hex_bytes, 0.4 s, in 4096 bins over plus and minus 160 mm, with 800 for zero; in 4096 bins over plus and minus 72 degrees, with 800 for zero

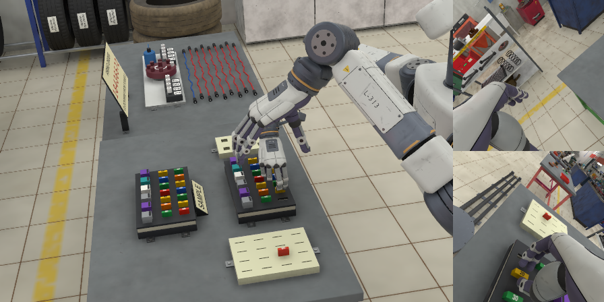R 73 1002 1567, 0 100 -4, 8 -4 -100, 15, tips 16 32 124, 26 62 125, 9 63 125, -10 42 58, -22 41 53. L 37 557 985, 0 100 0, 100 0 3, 96, tips 15 12 123, 21 -106 124, 4 -106 125, -13 -107 122, -28 -104 102. Base. Camera 1922, -4 49 87, 100 8 0

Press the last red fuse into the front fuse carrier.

7BFA4B7408007FF7F3D497F28038008008008007ED7DD80D80181782580880083A800800800800800800000800800800800800800800800800800800800800800800800800800
